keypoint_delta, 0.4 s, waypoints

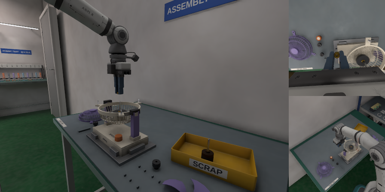R -109 99 609, 0 100 0, 69 0 -73, 15. Base. Camera 275, 0 19 98, 100 -1 0

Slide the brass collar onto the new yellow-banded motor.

R519493399504499494497499501 B500500500
